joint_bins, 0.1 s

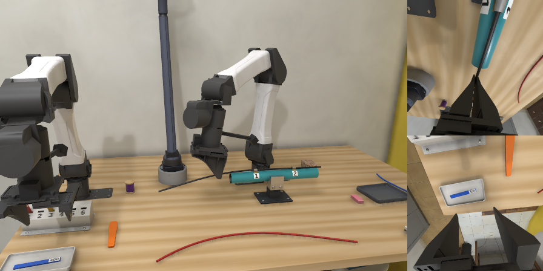R joints 1 24 76 79 90 0, 397 -295 918, 1 -1 -100, -2 100 -1, 75. L joints 57 -9 120 62 85 -37, 191 116 886, -1 -16 -99, 100 -7 0, 3. Camera 1011 -110 1251, -94 20 -28, 21 98 0

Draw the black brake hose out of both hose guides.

128 128 128 128 128 128 255 133 135 122 125 128 133 0
